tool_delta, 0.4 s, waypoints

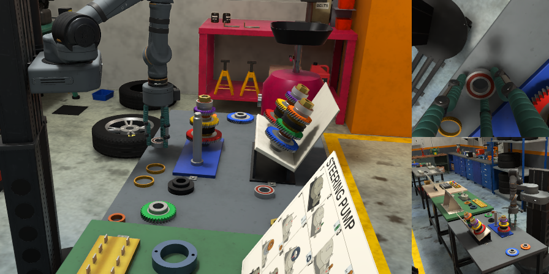R -146 587 1404, 0 100 0, 28 0 96, 53. Base. Camera 583, 1 38 93, 100 -2 0

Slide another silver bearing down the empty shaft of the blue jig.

R464481419500500500490 B500500500
